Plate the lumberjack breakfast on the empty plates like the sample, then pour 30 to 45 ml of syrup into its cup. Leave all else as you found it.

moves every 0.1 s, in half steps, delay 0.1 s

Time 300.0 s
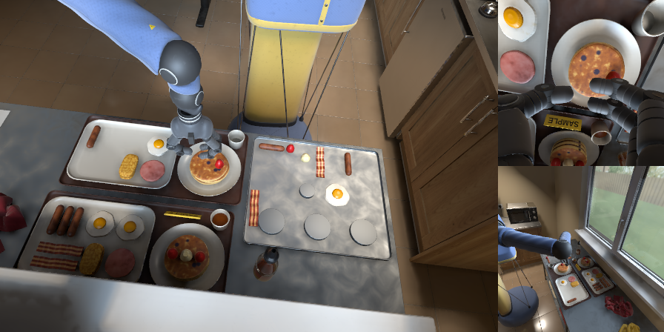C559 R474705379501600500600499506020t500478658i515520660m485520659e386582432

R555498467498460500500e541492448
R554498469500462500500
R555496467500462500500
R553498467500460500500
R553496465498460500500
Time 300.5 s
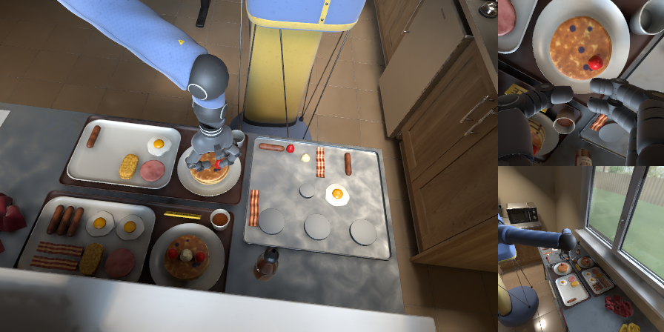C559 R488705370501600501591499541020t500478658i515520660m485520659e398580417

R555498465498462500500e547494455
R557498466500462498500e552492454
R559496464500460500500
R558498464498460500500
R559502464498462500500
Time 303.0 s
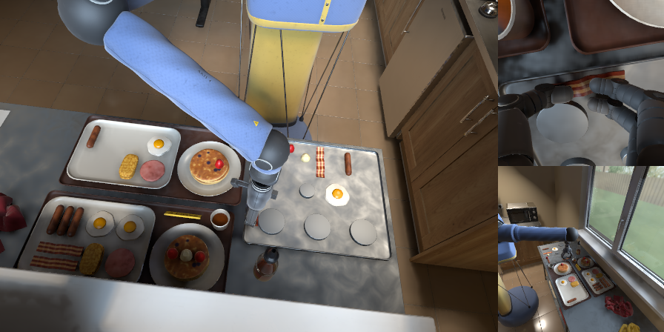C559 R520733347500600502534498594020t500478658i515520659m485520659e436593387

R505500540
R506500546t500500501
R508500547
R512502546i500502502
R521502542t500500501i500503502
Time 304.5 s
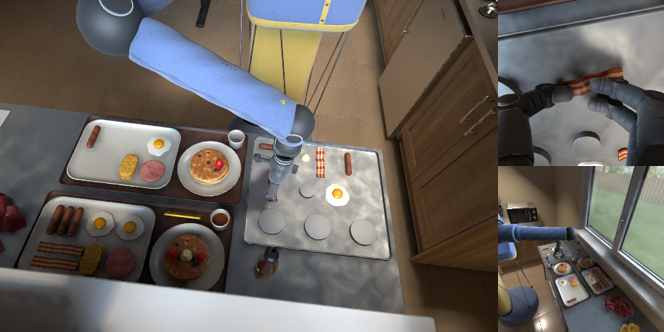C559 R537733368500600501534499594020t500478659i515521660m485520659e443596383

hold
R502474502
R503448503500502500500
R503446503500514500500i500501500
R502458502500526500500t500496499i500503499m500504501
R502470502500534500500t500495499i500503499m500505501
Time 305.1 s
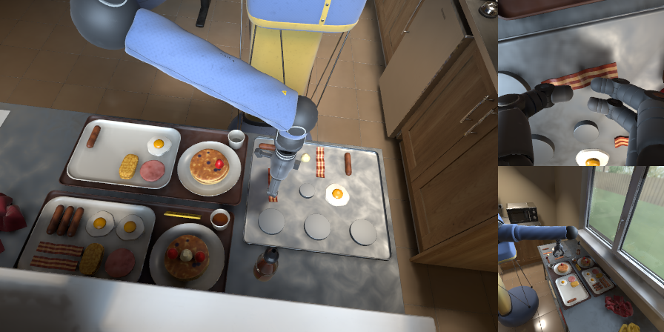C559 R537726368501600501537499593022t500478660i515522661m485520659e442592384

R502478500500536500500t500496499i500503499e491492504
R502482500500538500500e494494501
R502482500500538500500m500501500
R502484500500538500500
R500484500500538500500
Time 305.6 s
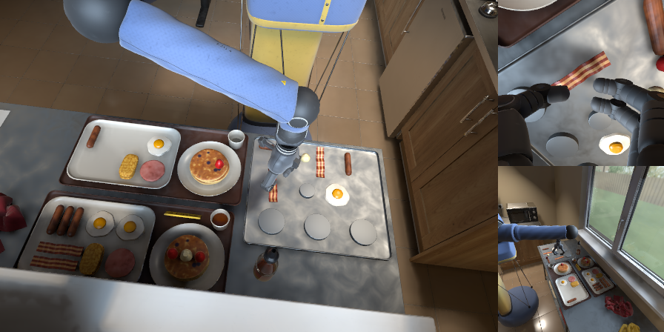C559 R537720368501600501565499576030t500473658i515525660m485525660e440590385

R500484500500538500500
R502484500500538500500
R502486500502538502500e498498500
R500486498502538502500
R501484496500538500500
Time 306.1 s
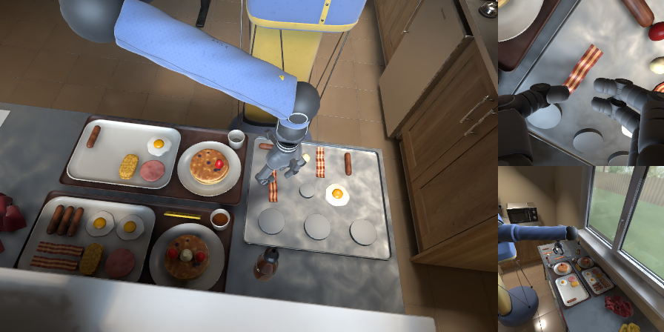C559 R536717367501600501588498548031t500473658i515526660m485525660e438590386

R500486498500536500500
R499488494500536500500
R498492491500538500500
R496496489500538500500
R497498487500534500500
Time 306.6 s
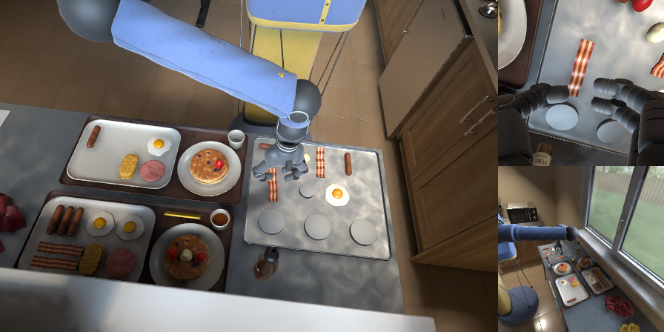C559 R536714366502600500599498516031t500473658i515526660m485525660e436591387

R497498487500528502500e500500500
R498500491500520502500
R503498497500510500500
R502498500
hold
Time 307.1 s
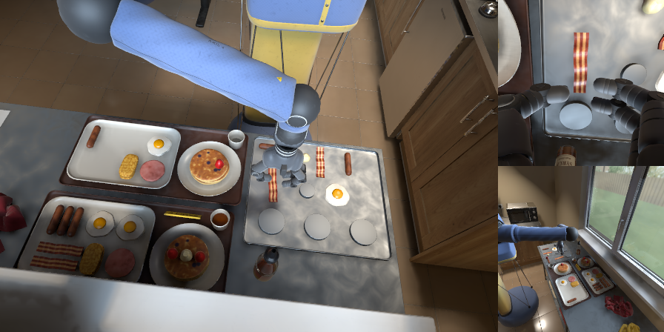C559 R535714363501600500600499493031t500473658i515526660m485525660e436592387

hold
R501514513
R501534521498498500500
R500556527498494500500
R501564523500494500500
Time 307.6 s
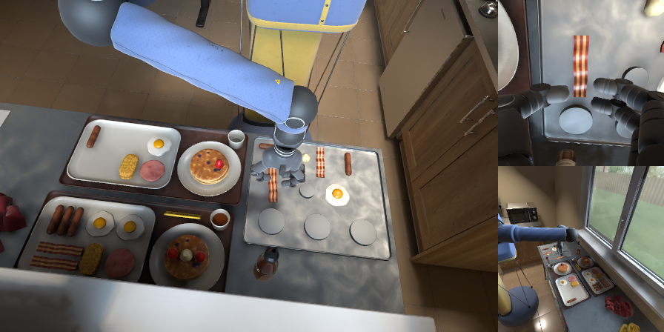C559 R535718365502600500600498494031t500473658i515526660m485525660e436595387

R502562517500496500500e506540499
R502550509e506528499
R501534504e504524501
R502524502
R502512502
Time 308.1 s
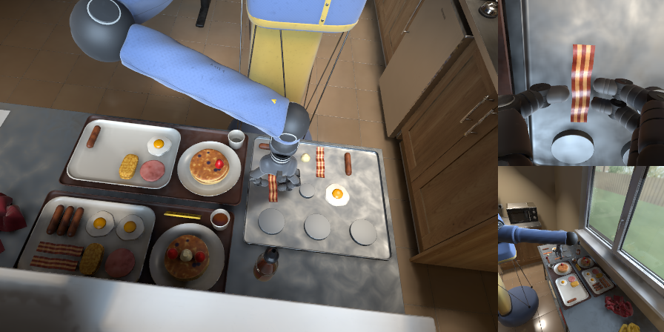C559 R535733368502600500600498497031t500473658i515526660m485525660e437603387

R500502502
hold
Rt500500501
hold
R502498502
Rt500504501i500496500m500496500
Ri500495500m500495500
R502500502t500504500m500495500
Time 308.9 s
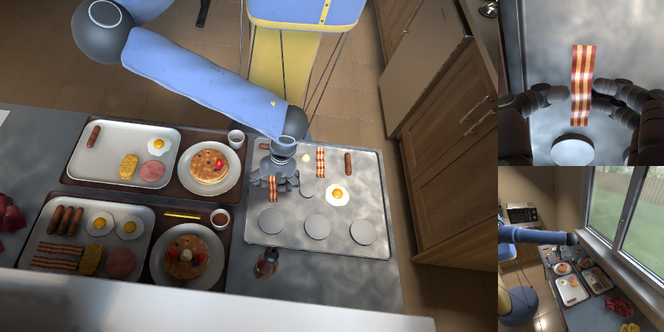C559 R535734368502600500600498497029t500474658i515525660m485525660e437605387

Rt500503500i500495500m500495500
Ri500495500m500496500
Rt500503501
Rt500503501m500498500
Rt500499500i500499500m500499500
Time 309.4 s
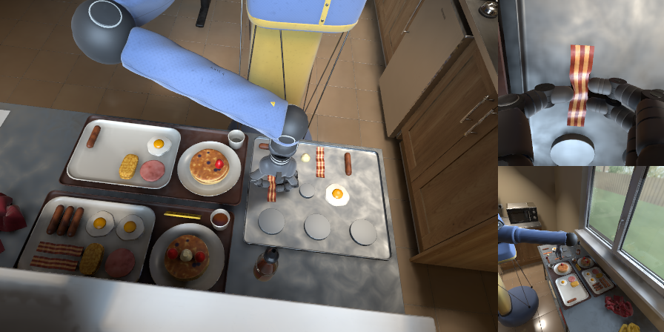C559 R535734368502600500600498497017t500479658i515518660m485518660e437605387

R502498500t500501499i500498499m500497499
R502486500t500502499i500496499m500496499
R502470502
R502448502t500503499
R502438502t500503499i500498499m500498499
R502454500
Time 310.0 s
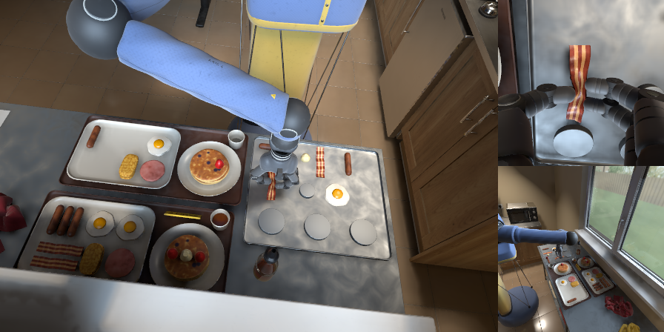C559 R535727368502600500600498497011t500481657i515514659m485515659e436602387

R502482500t500501500i500499500m500499500
hold
Rt500500501
hold
hold
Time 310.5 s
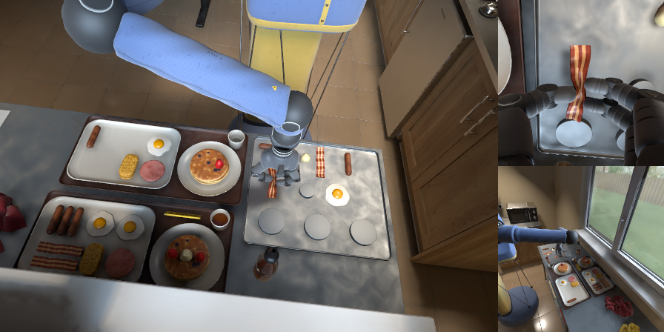C559 R535723368502600500600498497010t500482658i515514659m485514659e435598388

R495462505500492502500e493470503
R485428505500486502500i500500501
R459412507500480500500
R431426515502476500500
R408442516500474500500e415458558
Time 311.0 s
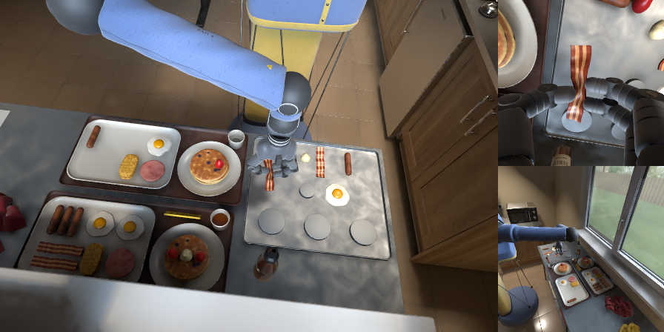C559 R528710369501600500600499508010t500482659i515514660m485514659e431590390

R396458517500472500500e411462568
R391476518502470500500e414448571
R389488518502470500500m500499501e424454571
R391494518502470502500e421478574
R389496520500468502500m500499500e420498582
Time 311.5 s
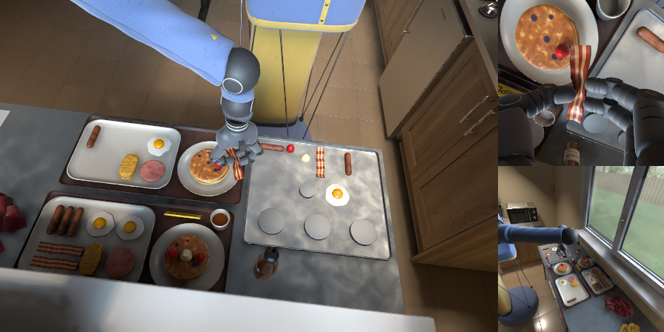C559 R500703373502600500594498534010t500482659i515514660m485514660e408577407

R387496519500466502500i500499500e421502586
R386498521500466500500e426504590
R389498520500466500500e429504593
R389498520500466502500e433506593
R389498520500466502500e442510591
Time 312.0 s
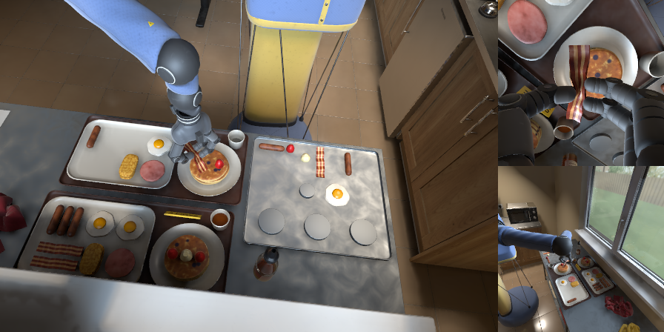C559 R470703378502600501579498561010t500482659i515514660m485514660e388577431

R389496518500466502500e444514594
R389498520502466502500e451522589
R389496520502466502500
R389496520500466502500
R389496520500468502500
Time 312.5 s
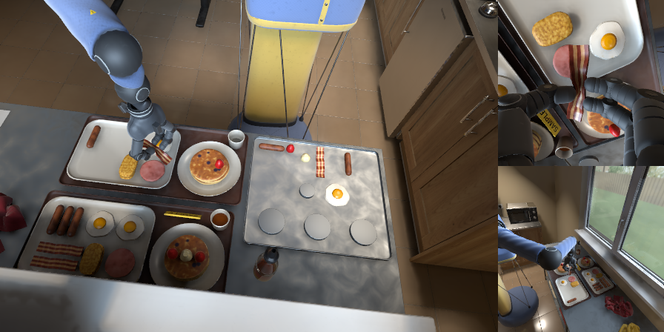C559 R440703382502600502556498583010t500482659i515514660m485514660e374581455

R391498520500468502500
R391500518500468502500e477512573
R389504518500470502500
R389510518500472502500
R395526519500474502500
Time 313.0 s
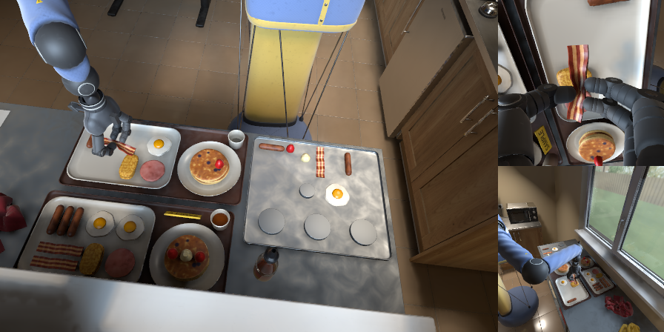C559 R410704387501600502531498595010t500482659i515514660m485514660e366585477

R406542517500476502500
R434554511500480502500
R463558508500484502500
R487558503
R500554502
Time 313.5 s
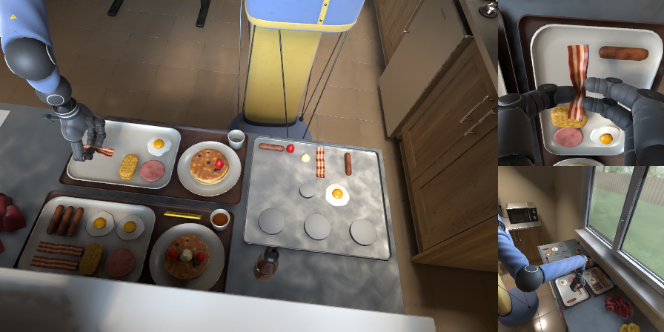C559 R391717390501600502512498599010t500482659i515514660m485514660e364590485

R503556503498500502500
R503556503
R502544502
R502530500
R502514502
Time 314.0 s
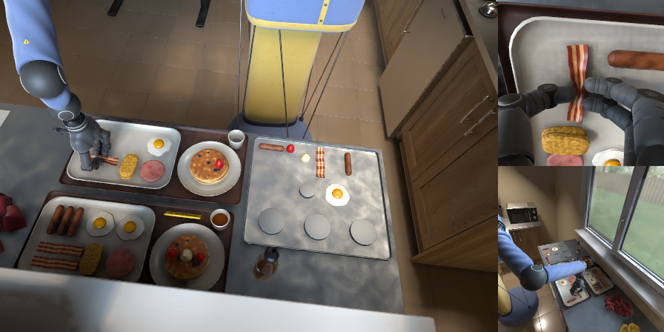C559 R391731390501600502512498599010t500482659i515514660m485514660e365593480

R503502503
Rt500498500i500503500m500503500
Rt500492500i500510500m500510500
Rt500489501i500514500m500513500
Rt500490501i500512499m500512499
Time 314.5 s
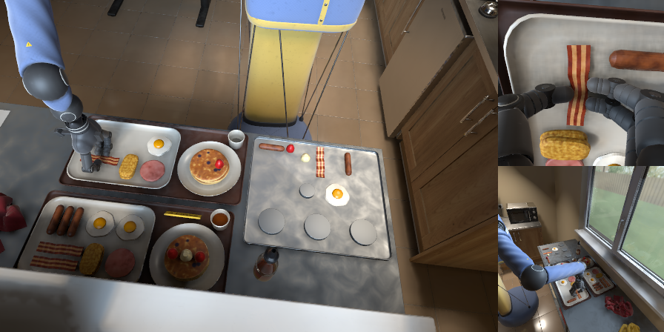C559 R391733390500600501512499599021t500477659i515520661m485520660e365593480

Rt500492502m500507500
Ri500503500m500503500
Rt500496501
Rt500497500
hold
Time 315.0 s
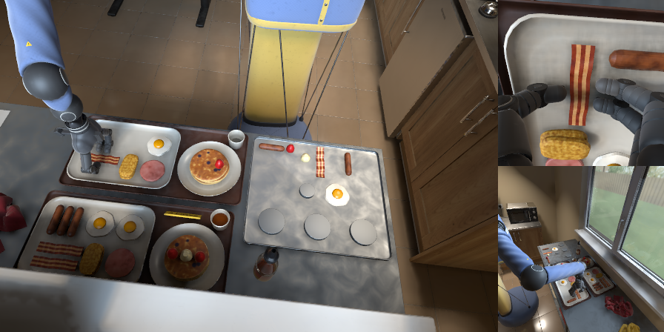C559 R391732390500600501512499599039t500468659i515529660m485529660e365593480

Rt500499500
R502496500
R502490500t500501500
R502476500
R502464502t500502500
R502472502
hold
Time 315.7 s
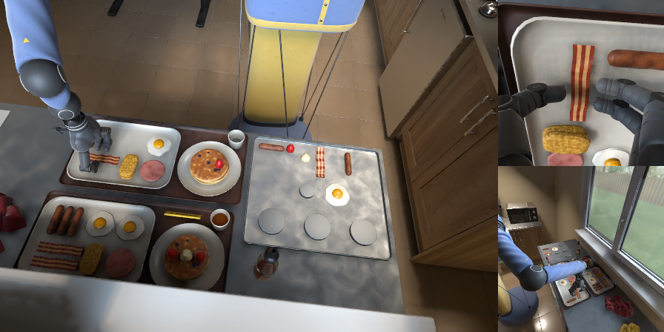C559 R391729390500600501512499599038t500469659i515529660m485529660e364593482

Rt500501500
hold
R502494502
R502480502
R504466501
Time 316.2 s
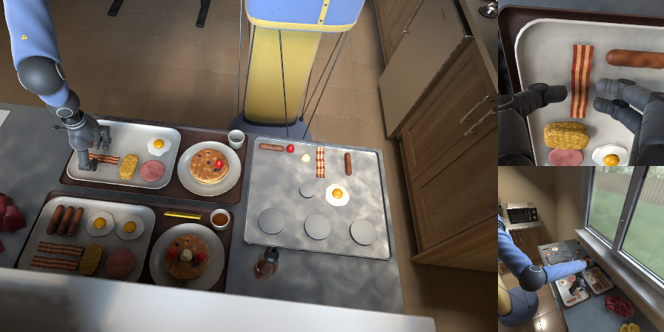C559 R391728390501600501512499599037t500470659i515529660m485529660e364593482

R504458501
R502458502
R502472500
R502488500
hold
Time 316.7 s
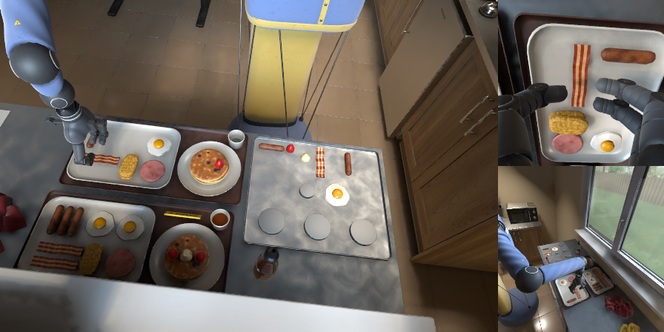C559 R391719390501600501512499599037t500470659i515529660m485529660e364592485

hold
hold
Rt500493507i500507507m500507507
Rt500477516i500526517m500526517
Rt500457519i500547518m500547518
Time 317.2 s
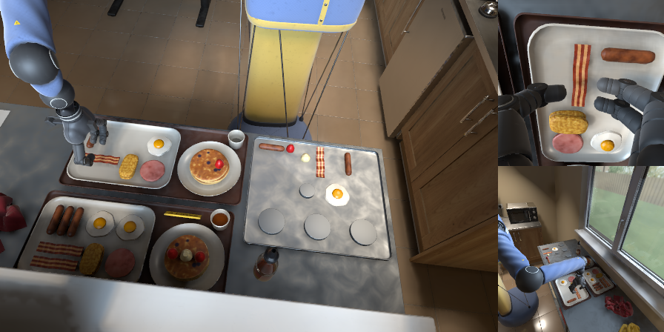C559 R391719390501600501512499599046t500466663i515534665m485533665e364592485

Rt500449510i500551509m500551509
Rt500464502i500534501
Rt500481497
Rt500493498i500505499m500505499
hold
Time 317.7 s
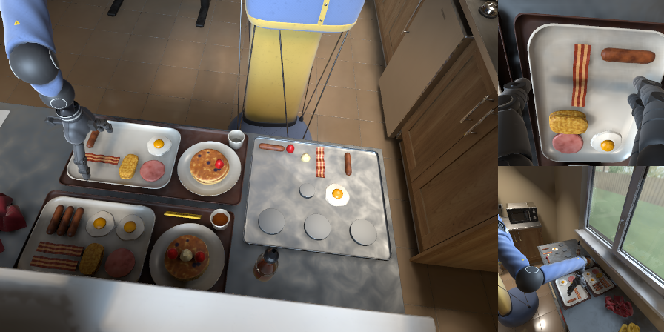C559 R391719390500600501512499599153t500410677i515589678m485589678e364592485

Rt500499500i500499500m500499500
R508480502t500512500i500490500m500490500
R520454503t500513500i500488500m500487500
R546440506t500511500i500489500m500488500
R578440510t500508500i500490500m500489500
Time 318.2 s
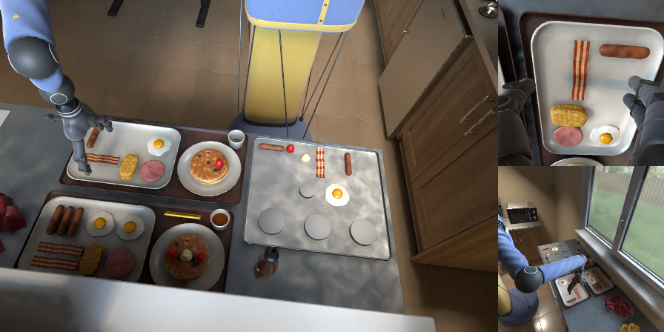C559 R394714390500600501512499599137t500420677i515579679m485578678e364591486

R600452511t500506500i500489500m500488500
R612470511t500506500i500489500m500488500
R617484510t500506500i500489500m500488500
R616492512t500507500i500489500m500488500e515490444
R616494512t500508500i500489500m500488500e516486440
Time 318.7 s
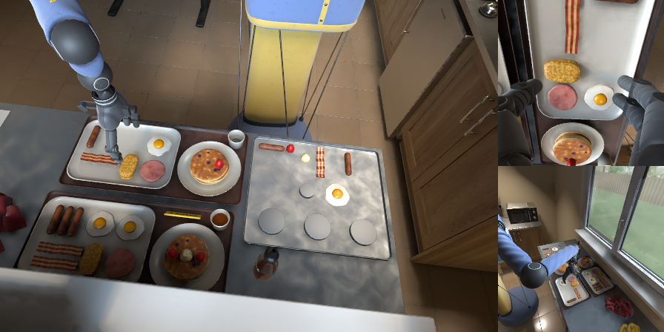C559 R421705393500600501512499599110t500430677i515563678m485561678e365589480

R616496512t500508500i500489500m500488500e519488435
R618498513t500509500i500489500m500488500e522494429
R618498513t500509500i500489500m500488500e528492422
R618496513t500509500i500488500m500488500
R614496512t500509500i500488500m500488500
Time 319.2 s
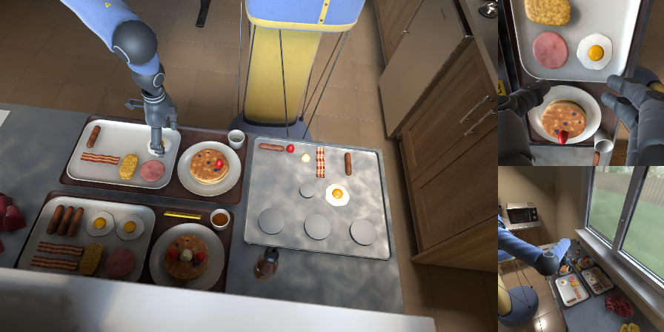C559 R451705396500600501512499599079t500443677i515547678m485543678e371586460

R616498512t500509500i500488500m500488500
R616498512t500511500i500487500m500489500e553496405
R616498512t500512500i500489500m500495500e559492403
R616496512500502498500t500512500i500494500m500496500e563494406
R616496514t500513500i500496500
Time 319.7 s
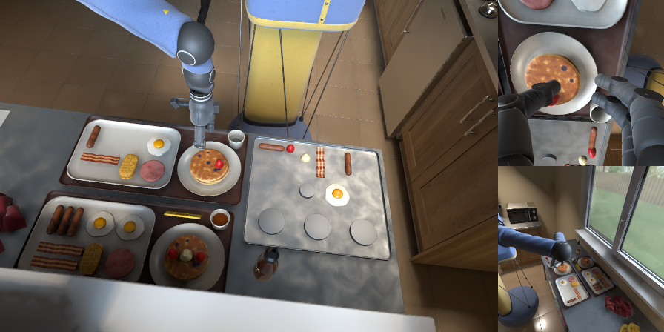C559 R481705398500600501513499599047t500459677i515529679m485528678e385584434

R616496512t500502499i500498499
R616498512t500504499i500496499m500496499e587506407
R616498512t500506500i500499500m500499500e595504409
R614498512t500504500i500498500m500498500e597506416
R616498512t500506499i500497499m500497499e600510420
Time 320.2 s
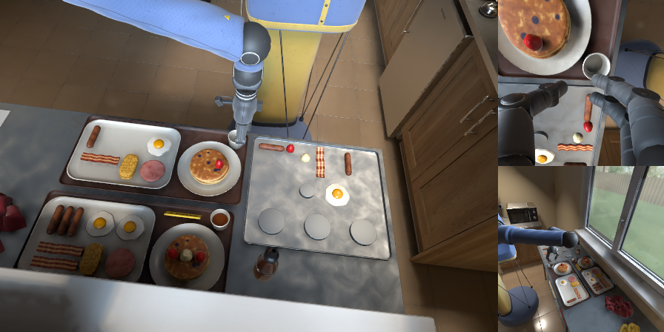C559 R511705401500600501513499599033t500470677i515525678m485525678e408584407

R614508514t500501500i500500499m500501500e605516426
R610512513t500502500i500502500e604520434
R590520510e590514449
R564528508e572494463
R534524506e541486481
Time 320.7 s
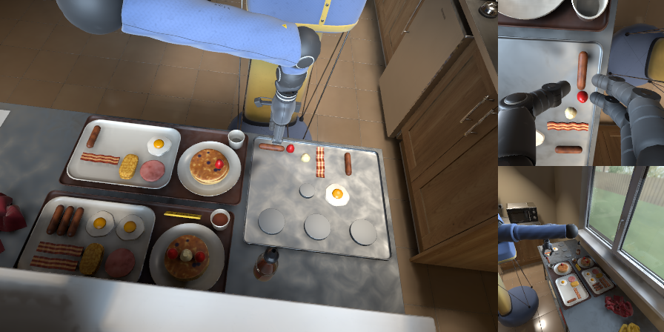C559 R538709404500600502513498599031t500473676i515525678m485525678e438586386

Re512494494
R502500502
hold
hold
R496510501
